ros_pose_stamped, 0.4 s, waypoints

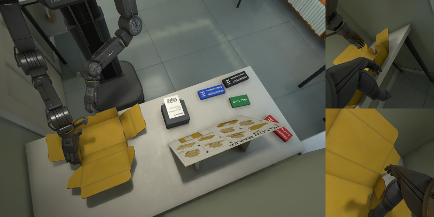R 634 -206 861, -15 5 -99, 92 -36 -16, 81, tips 12 -31 89, 18 110 89, 3 110 91, -11 111 88, -26 104 71. L 426 -118 797, 18 -11 -98, -83 51 -21, 52, tips 13 -7 105, 20 -72 105, 5 -72 105, -8 -34 56, -18 -33 50. Base. Camera 946 59 1740, -35 15 -92, 39 92 0
right_pose: {position: {x: 0.6336, y: -0.2065, z: 0.8613}, orientation: {x: -0.823, y: -0.562, z: 0.045, w: 0.063}}
right_gripper: {position: 0.0806}
right_thumb: {thumb_x: 0.0124, thumb_y: -0.0309, thumb_z: 0.0888}
right_index: {index_x: 0.0176, index_y: 0.1103, index_z: 0.0894}
right_middle: {middle_x: 0.0033, middle_y: 0.1104, middle_z: 0.0908}
right_ring: {ring_x: -0.0108, ring_y: 0.1107, ring_z: 0.0878}
right_little: {little_x: -0.0255, little_y: 0.1043, little_z: 0.0709}
left_pose: {position: {x: 0.4263, y: -0.1179, z: 0.7973}, orientation: {x: -0.486, y: 0.868, z: -0.091, w: 0.052}}
left_gripper: {position: 0.0517}
left_thumb: {thumb_x: 0.0129, thumb_y: -0.0074, thumb_z: 0.1049}
left_index: {index_x: 0.0200, index_y: -0.0716, index_z: 0.1054}
left_middle: {middle_x: 0.0054, middle_y: -0.0717, middle_z: 0.1054}
left_ring: {ring_x: -0.0083, ring_y: -0.0337, ring_z: 0.0558}
left_little: {little_x: -0.0183, little_y: -0.0332, little_z: 0.0500}
base: {forward: 0.0000, left: 0.0000, turn_left: 0.000}

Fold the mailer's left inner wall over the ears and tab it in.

right_pose: {position: {x: 0.6285, y: -0.2105, z: 0.8392}, orientation: {x: -0.826, y: -0.559, z: 0.045, w: 0.064}}
right_thumb: {thumb_x: 0.0123, thumb_y: -0.0311, thumb_z: 0.0886}
right_index: {index_x: 0.0175, index_y: 0.1106, index_z: 0.0899}
right_middle: {middle_x: 0.0033, middle_y: 0.1109, middle_z: 0.0903}
right_ring: {ring_x: -0.0107, ring_y: 0.1108, ring_z: 0.0877}
right_little: {little_x: -0.0258, little_y: 0.1059, little_z: 0.0698}
left_pose: {position: {x: 0.4349, y: -0.1208, z: 0.7972}, orientation: {x: -0.482, y: 0.870, z: -0.091, w: 0.051}}
left_gripper: {position: 0.0522}
left_thumb: {thumb_x: 0.0130, thumb_y: -0.0072, thumb_z: 0.1049}
left_index: {index_x: 0.0198, index_y: -0.0712, index_z: 0.1061}
left_middle: {middle_x: 0.0054, middle_y: -0.0715, middle_z: 0.1054}
left_ring: {ring_x: -0.0083, ring_y: -0.0337, ring_z: 0.0560}
left_little: {little_x: -0.0182, little_y: -0.0332, little_z: 0.0499}
base: {forward: -0.0001, left: -0.0001, turn_left: 0.000}
